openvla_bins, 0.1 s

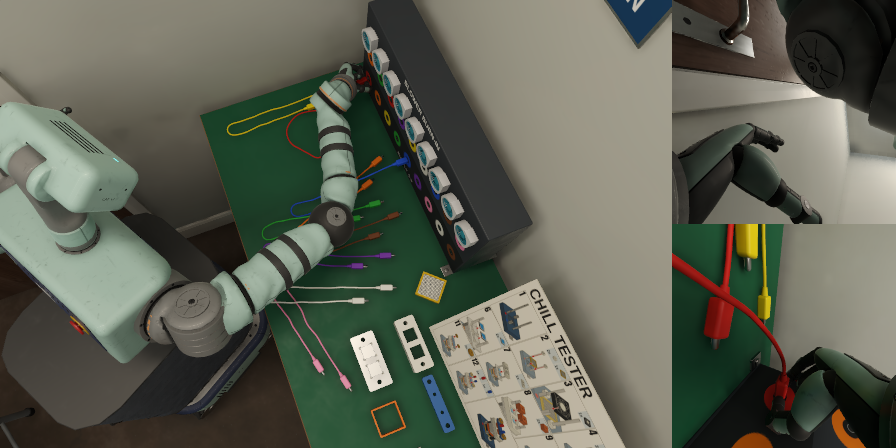R 79 -363 1195, 75 -9 65, -36 -89 29, 7, tips 14 24 90, 15 50 90, 5 38 53. L -518 -188 983, 69 -28 -67, 62 70 35, 81, tips 13 10 103, 18 -89 104, 3 -90 105. Base. Camera 1875, 0 -31 -95

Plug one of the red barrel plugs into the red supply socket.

122 131 129 128 128 128 6 129 135 126 129 121 126 128 128 130 128 128 128 128 128 128 255 128 128 128 128 128 128 128 128 128 128 128 128
